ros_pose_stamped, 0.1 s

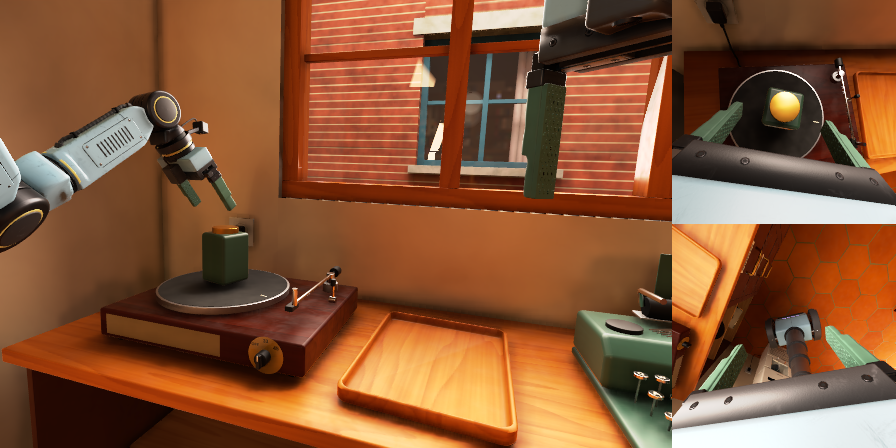R 422 6 352, 0 0 -100, 0 -100 0, 110. L 308 738 279, 52 26 -82, 46 -89 1, 110. Camera 177 -103 354, 45 88 -14, 89 -45 4
right_pose: {position: {x: 0.4216, y: 0.0056, z: 0.3523}, orientation: {x: -1.000, y: 0.000, z: 0.000, w: 0.000}}
right_gripper: {position: 0.1100}
left_pose: {position: {x: 0.3079, y: 0.7381, z: 0.2788}, orientation: {x: -0.926, y: -0.227, z: -0.295, w: 0.066}}
left_gripper: {position: 0.1100}

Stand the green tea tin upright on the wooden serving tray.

left_pose: {position: {x: 0.3104, y: 0.7392, z: 0.2752}, orientation: {x: -0.926, y: -0.227, z: -0.295, w: 0.066}}
